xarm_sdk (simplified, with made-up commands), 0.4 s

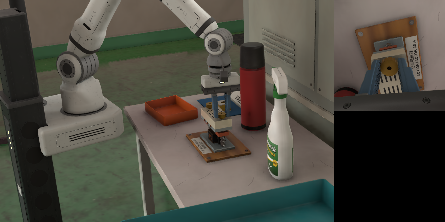R 360 -430 930, -1 -1 -100, -94 33 0, 26. Camera -471 -1783 1553, 40 84 -36, 89 -46 -8
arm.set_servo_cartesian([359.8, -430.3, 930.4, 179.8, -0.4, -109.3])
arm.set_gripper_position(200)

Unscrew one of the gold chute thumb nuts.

arm.set_servo_cartesian([361.4, -430.0, 933.3, 179.6, 0.2, -66.9])
arm.set_gripper_position(139)
